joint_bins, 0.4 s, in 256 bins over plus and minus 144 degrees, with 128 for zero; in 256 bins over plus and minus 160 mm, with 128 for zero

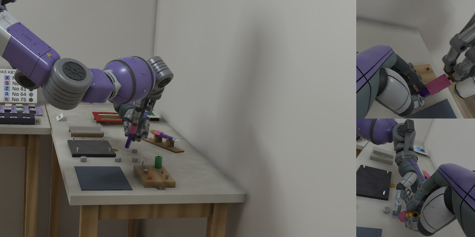R joints 64 24 -53 77 93 -65 -39, 483 17 171, -19 27 -94, 28 94 22, 9, tips 15 32 124, 23 55 125, 6 57 126, -10 42 57. L joints 40 31 -34 78 91 -54 19, 478 60 110, -34 -82 -45, -93 23 28, 7, tips 16 -35 123, 25 -57 126, 7 -57 125, -10 -42 56. Torso joints 512. Base. Camera 217 -1682 528, 22 96 -20, 97 -21 8

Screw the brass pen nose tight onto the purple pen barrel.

128 131 124 137 111 131 183 0 127 128 128 128 128 128 128 128 128 128 128 127 128 128 128 128 128 128 128 0 128 128 128 128 128 128 128 128 128 128 128 128 128 128 128 128
